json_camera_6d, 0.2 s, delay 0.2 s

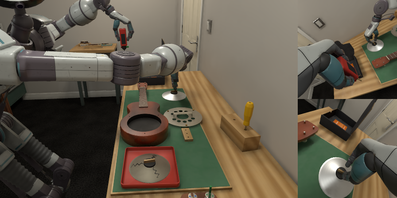R 160 -82 1348, 3 90 43, -5 -43 90, 7, tips 21 39 153, 23 78 155, 9 54 92. L -161 -394 1393, 2 91 42, -99 8 -11, 36, tips 22 -26 153, 29 -82 155, 6 -83 154. Base. Camera 585, -2 -90 -43
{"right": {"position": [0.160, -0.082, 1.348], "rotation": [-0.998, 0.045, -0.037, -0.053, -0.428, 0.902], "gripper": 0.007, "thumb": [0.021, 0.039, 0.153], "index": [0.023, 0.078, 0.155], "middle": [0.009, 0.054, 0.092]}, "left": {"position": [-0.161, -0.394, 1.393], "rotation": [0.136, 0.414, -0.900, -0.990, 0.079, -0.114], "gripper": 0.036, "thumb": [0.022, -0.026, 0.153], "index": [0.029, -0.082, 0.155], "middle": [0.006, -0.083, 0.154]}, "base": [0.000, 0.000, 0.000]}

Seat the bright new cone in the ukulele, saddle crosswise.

{"right": {"position": [0.159, -0.070, 1.352], "rotation": [-0.998, 0.043, -0.048, -0.062, -0.432, 0.900], "gripper": 0.007, "thumb": [0.021, 0.039, 0.153], "index": [0.023, 0.078, 0.155], "middle": [0.009, 0.054, 0.092]}, "left": {"position": [-0.162, -0.395, 1.393], "rotation": [0.136, 0.414, -0.900, -0.990, 0.079, -0.114], "gripper": 0.021, "thumb": [0.023, -0.053, 0.146], "index": [0.030, -0.065, 0.150], "middle": [0.007, -0.073, 0.150]}, "base": [0.000, 0.000, 0.000]}
